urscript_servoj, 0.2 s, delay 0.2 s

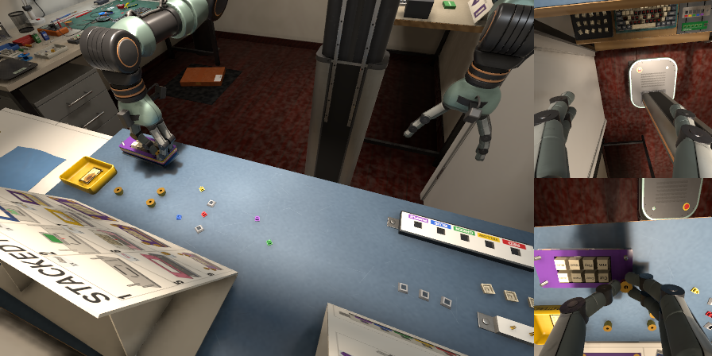R joints -1 22 95 22 -93 -89, 412 -358 48, 0 0 -100, -1 100 0, 6, tips 0 -11 145, 12 11 146, -12 14 147. L joints -46 12 132 9 -85 90, 173 263 62, -1 -1 -100, -13 -99 1, 126, tips 0 75 145, 12 -74 147, -12 -74 147. Torso joints 902. Base. Camera 749 74 471, -61 -27 -75, -37 93 -3
servoj([-0.0201, 0.3774, 1.6514, 0.3755, -1.6235, -1.5487]) # right
rq_move(242) # right
set_thumb([0.000, -0.011, 0.145]) # right
set_index([0.012, 0.011, 0.146]) # right
set_middle([-0.012, 0.014, 0.147]) # right
servoj([-0.8058, 0.2064, 2.3020, 0.1506, -1.4920, 1.5765]) # left
rq_move(0) # left
set_thumb([0.000, 0.075, 0.145]) # left
set_index([0.012, -0.074, 0.147]) # left
set_middle([-0.012, -0.074, 0.147]) # left
set_torso([0.902])
set_base([0.000, 0.000, 0.0000])

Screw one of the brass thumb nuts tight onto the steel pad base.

servoj([-0.0292, 0.3778, 1.6622, 0.3750, -1.6262, -0.6714]) # right
rq_move(255) # right
set_thumb([0.000, -0.002, 0.141]) # right
set_index([0.012, 0.006, 0.144]) # right
set_middle([-0.012, 0.003, 0.143]) # right
servoj([-0.8061, 0.2048, 2.3021, 0.1490, -1.4920, 1.5754]) # left
set_base([0.000, 0.000, -0.0001])
